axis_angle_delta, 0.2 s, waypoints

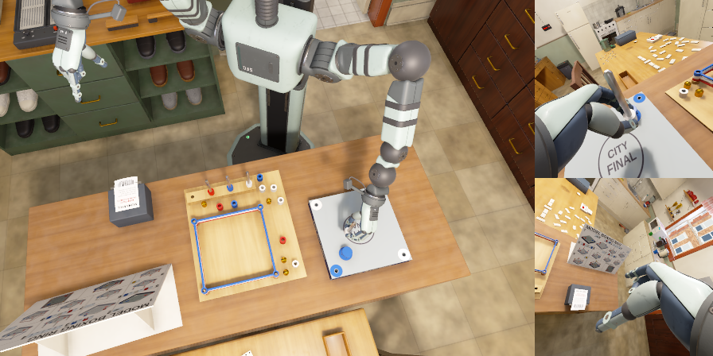R 519 -216 534, 0 0 -100, 100 0 0, 61, tips 13 -11 103, 13 89 104, 5 36 63, -8 34 55. L 489 443 124, 28 -39 -88, -81 -59 0, 14, tips 13 -25 104, 21 -51 105, 6 -52 105, -8 -35 47. Base. Camera 829 333 1137, -37 -16 -92, -38 92 -1

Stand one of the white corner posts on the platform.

right position: 0.0 0.0 0.0; rotation: 0.65 -0.75 -0.12 0.1; gripper: 6.1; thumb: 0.0 0.0 0.0; index: 0.0 0.0 0.0; middle: 0.0 0.1 0.1; ring: 0.0 0.0 0.0
left position: -0.6 5.5 -0.3; rotation: 0.05 0.03 1.00 8.3; gripper: 0.0; thumb: 0.2 -1.7 -0.6; index: -0.2 0.9 -0.3; middle: -0.1 0.8 -0.3; ring: 0.0 0.0 0.0
base: 0.0 0.0 0.0
